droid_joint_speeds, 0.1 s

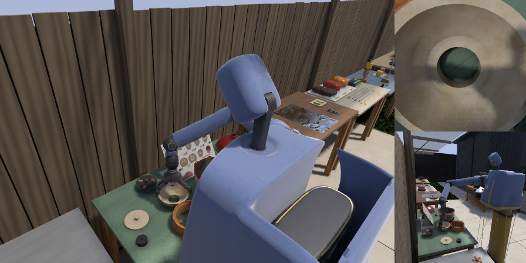R joints 79 38 -110 99 -66 -13 101, 698 -216 74, -1 -1 -100, 65 76 -1, 152, tips 0 -110 163, 15 102 170, -15 103 169. Torso joints 853. Base. Camera -228 479 1211, 62 -59 -51, -67 -74 3

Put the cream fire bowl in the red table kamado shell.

[-0.01, 0.07, 0.01, 0.06, 0.06, -0.03, -0.03, 0.00, 0.000, -0.023, -0.011, 0.000, 0.020, -0.020, 0.000, 0.020, -0.020, 0.000, 0.000, 0.000, 0.00]
